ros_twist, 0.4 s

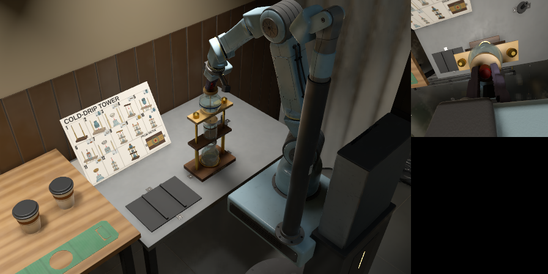R 500 3 405, 34 0 -94, -1 -100 0, 18. Base. Camera -513 946 1285, 57 -52 -63, -67 -74 0

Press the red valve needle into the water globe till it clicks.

twist: {linear: {x: -0.002, y: 0.000, z: 0.009}, angular: {x: 0.00, y: 0.00, z: 0.00}}
gripper: {position: 0.000}
cmd_vel: {linear: {x: 0.000, y: 0.000}, angular: {z: 0.000}}
